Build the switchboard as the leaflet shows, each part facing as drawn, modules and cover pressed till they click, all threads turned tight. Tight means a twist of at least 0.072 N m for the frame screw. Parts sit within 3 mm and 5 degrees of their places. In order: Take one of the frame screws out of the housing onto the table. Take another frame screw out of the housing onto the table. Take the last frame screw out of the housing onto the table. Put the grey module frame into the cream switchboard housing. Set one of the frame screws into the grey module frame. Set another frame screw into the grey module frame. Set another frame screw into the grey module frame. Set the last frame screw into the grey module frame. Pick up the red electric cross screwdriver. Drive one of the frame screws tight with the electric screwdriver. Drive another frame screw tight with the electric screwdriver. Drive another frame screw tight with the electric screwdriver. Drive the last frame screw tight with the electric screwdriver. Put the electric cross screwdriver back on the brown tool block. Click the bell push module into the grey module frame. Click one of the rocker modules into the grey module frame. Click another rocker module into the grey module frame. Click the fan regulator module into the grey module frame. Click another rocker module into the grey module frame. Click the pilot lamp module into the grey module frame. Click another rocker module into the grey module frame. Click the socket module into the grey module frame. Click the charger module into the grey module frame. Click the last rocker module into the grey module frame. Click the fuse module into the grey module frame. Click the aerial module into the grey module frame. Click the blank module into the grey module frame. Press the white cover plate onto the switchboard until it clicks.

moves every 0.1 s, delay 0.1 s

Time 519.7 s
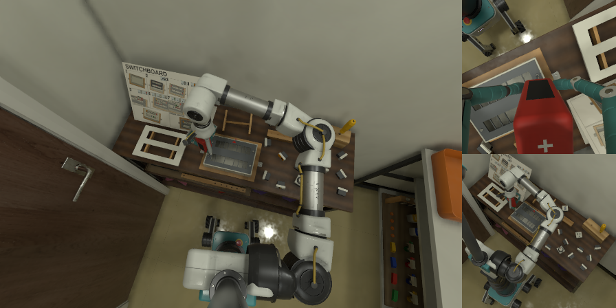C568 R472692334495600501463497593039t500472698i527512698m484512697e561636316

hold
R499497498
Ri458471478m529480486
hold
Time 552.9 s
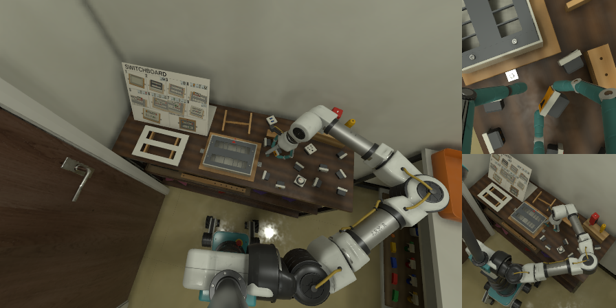C568 R544716338477597508588517543046t500473700i527515700m474515700e627638274

R426476515499518534500m512497497e500519504
R423483514497517534500i487497497e496524510
R422489515496516535500i487497497m513498497e494530513
R420494515494516536500i486497497e491538516
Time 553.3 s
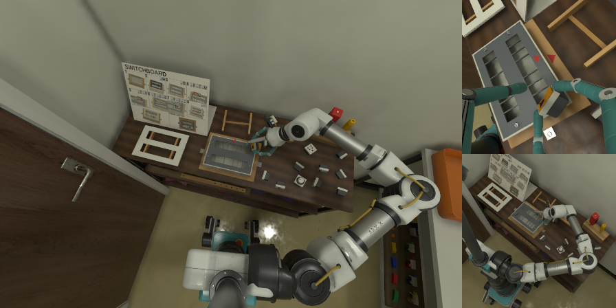C568 R518708343444582514582552524045t500473700i526515700m474514700e627643275

R420500515492515538500m514498497
R423506515490514541500i485497497
R434514512490512541500e483586505
R452521509490510537500i484496496m515498497e484594492
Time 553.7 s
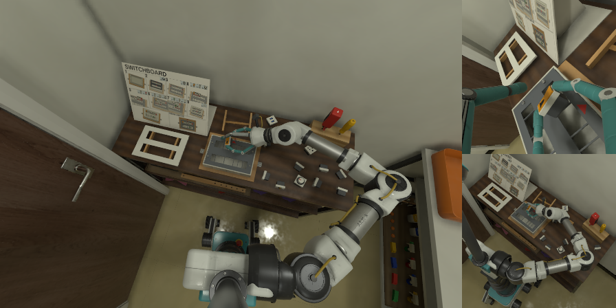C568 R490706348417553518554584505045t500473700i526514700m474514700e622657282

R472520506493508527500e487581484
R487514503496505516500m516498497
Ri483497496
Rm517498496
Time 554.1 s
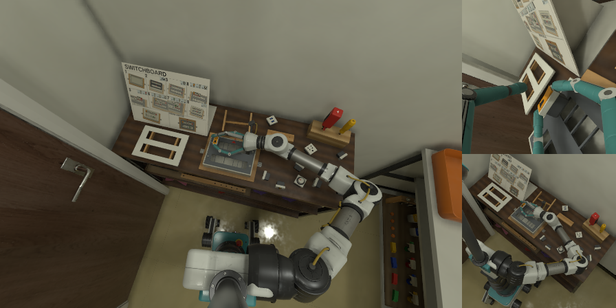C568 R480710350407529522528596494045t500473700i526514700m474514700e617683280

Ri482497496
Rm518498496
hold
R499502498i481497496m519497496
R499505498
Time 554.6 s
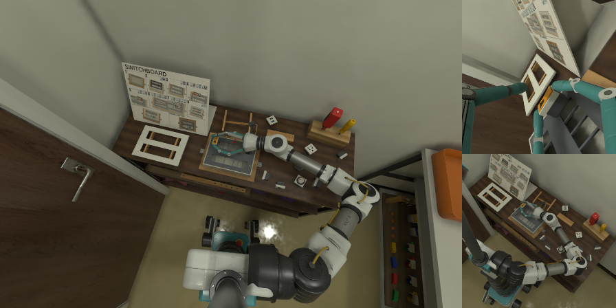C568 R479710351406528522527596494045t500473700i526514700m474514700e617685279

R499508499i480497496
R499509499m520497495
R500508499
R501506499i479497495m521497495
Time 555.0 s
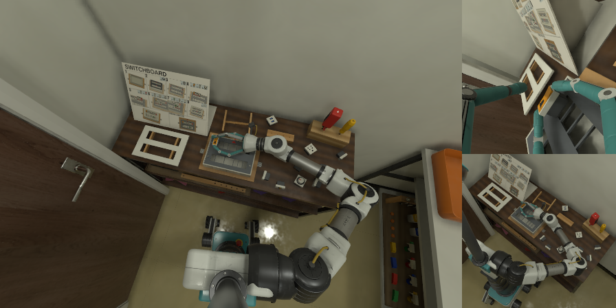C568 R479713350406528522527596494045t500473700i526514700m474514700e617687278

R502504499m521497495
R502503499
R501502499500500498500i478497495m522497495
R499501499499500495500
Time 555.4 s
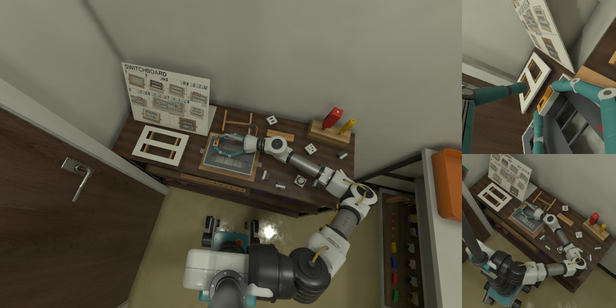C568 R480715350406527522527596494044t500473700i526514700m474514700e617688277

R496499499497500489500i477497494m523497494
R494498499495500482500
R494498500495500479500i476499494m523498494
R495500501495500480500m523499494
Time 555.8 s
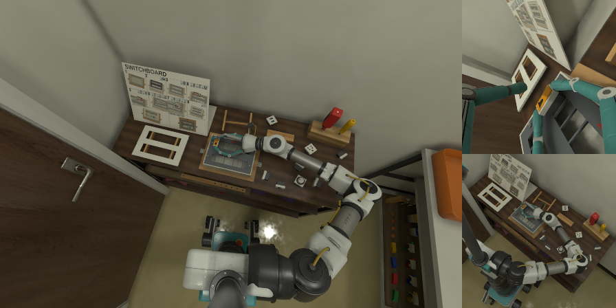C568 R480715350410537521536593491043t500473700i526512700m475513699e617679282

R497502500497500486500m524499494
R498504500498500492500t500497500i478502495m522501495
Rt500491500i483507496m516506496
Rt500490500i486510496m513509496
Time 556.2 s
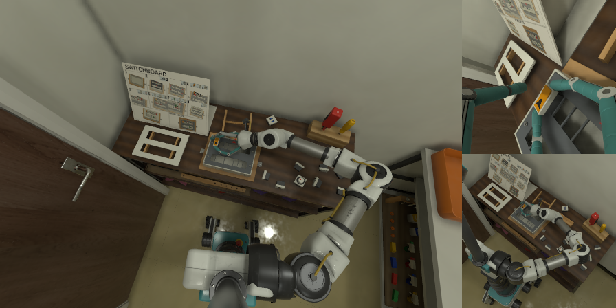C568 R479716351418553520552585488043t500472700i526510699m474511699e614661291

Ri488511497m512510497
Ri489508497m511507498
Ri490507498m510506498
Ri491507498m509506499
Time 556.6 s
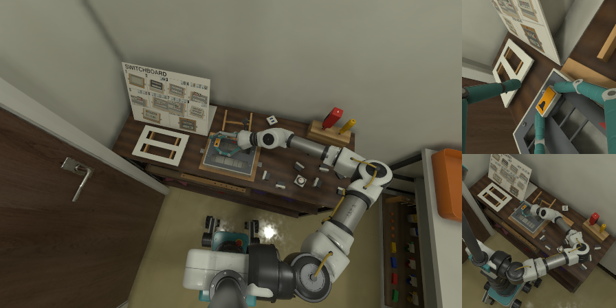C568 R479717351418554520553584487055t500462700i526518698m474517698e614660291

Ri493506499m508506499
Ri494505499m507506499
Ri495505500m506505500
R499500499i496504500m504504500
Ri497503500m503503500
Ri498502500m502502500
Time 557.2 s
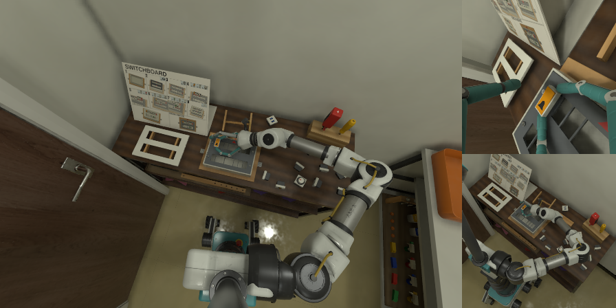C568 R480717351418554520553584487058t500462700i527522698m473521699e614660291

Ri499501500m501501500
Ri500501500m500501500
Ri501500501m499500500
Ri502500501m499500500
Ri503499501m498500500
Ri504499501m497499501
R498493499
R498483499499500499500i502499500m497499500
R494476497496499491500
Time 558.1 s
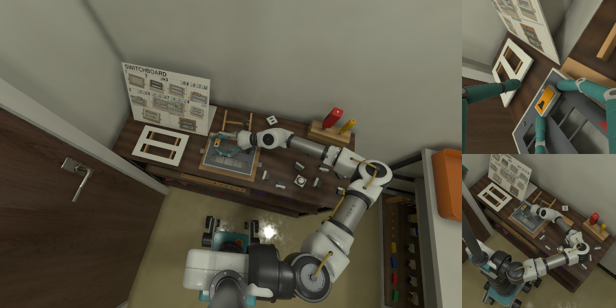C568 R479717350418554519553584487062t500462700i531520700m469520700e614660291

R489477494490497477500m499499500e467436528
R483481492485496464500i501500500e439416541
R479487491481496452500e409418548
R478493491480496447500e390442548
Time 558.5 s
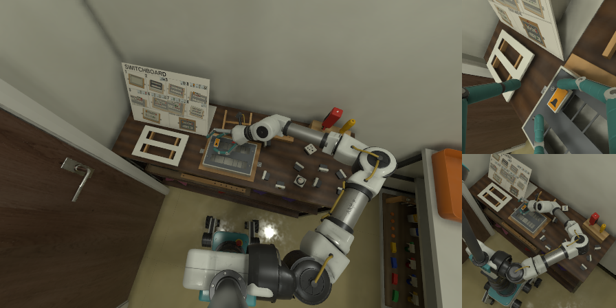C568 R477711348430570511568571482063t500462700i532519700m467519700e604642299

R480500492481497451500e389471541
R484508493485497461500e405491529
R491513495491498476500e438502517
R496516496496499488500
